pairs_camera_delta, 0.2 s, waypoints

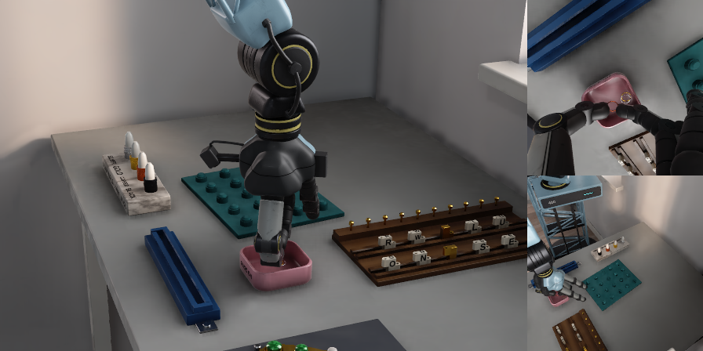R 20 104 1208, 1 90 43, 20 -42 89, 9, tips 0 -21 158, 30 118 162, 0 11 161, -30 116 164. Base. Camera 1390, 0 -92 -40

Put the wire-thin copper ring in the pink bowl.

position x=-2 y=-27 z=-12 grip=+2 thumb thumb_x=+0 thumb_y=-1 thumb_z=+0 index index_x=+0 index_y=+0 index_z=+0 middle middle_x=+0 middle_y=+1 middle_z=+0 ring ring_x=+0 ring_y=+0 ring_z=+1 | base forward=+0 left=+0 turn_left=+0.0
